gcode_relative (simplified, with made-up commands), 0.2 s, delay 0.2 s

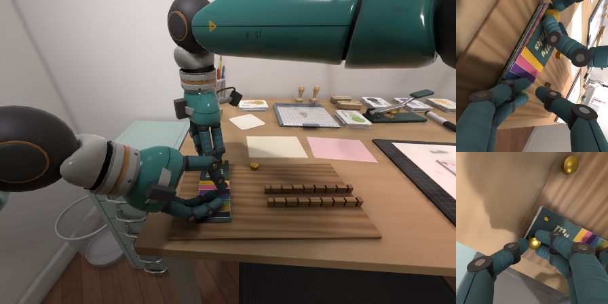R 523 41 43, 0 0 -100, -86 -51 0, 7, tips 0 -12 145, 12 12 146, -12 12 146. L 424 16 43, 38 -66 -65, 42 -50 76, 8, tips 0 13 145, 12 -12 147, -12 -12 147. Base. Head -1 35. Camera 195 -2 286, 82 -1 -57, -2 -100 0

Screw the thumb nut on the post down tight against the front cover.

T1 G91 G1 X0.3 Y-1.3 Z0.0 A0.0 B0.0 C-25.5 S0.0
T2 G91 G1 X0.0 Y0.0 Z0.0 A0.0 B0.0 C0.0 S11.2
